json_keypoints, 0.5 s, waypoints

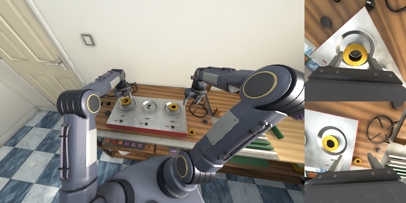R 383 -410 1024, 0 0 -100, -18 -98 0, 76. L 592 5 975, 1 0 -100, 38 -93 0, 75. Base. Head -18 49. Camera 47 -26 1545, 62 -21 -75, -32 -95 0
{"right": {"points": [382.3, -409.6, 1144.3, 391.4, -362.5, 1024.3, 374.2, -457.2, 1024.4]}, "left": {"points": [591.4, 4.7, 1095.4, 610.6, -39.5, 975.6, 574.4, 48.7, 975.3]}, "base": [0.0, 0.0, 0.000], "head": [-0.322, 0.852]}

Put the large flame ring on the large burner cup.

{"right": {"points": [382.2, -409.5, 1144.4, 391.3, -362.4, 1024.3, 374.1, -457.2, 1024.5]}, "left": {"points": [591.1, 4.6, 1082.2, 608.6, -35.1, 962.4, 576.0, 43.9, 962.0]}, "base": [-0.1, 0.1, 0.000], "head": [-0.320, 0.851]}
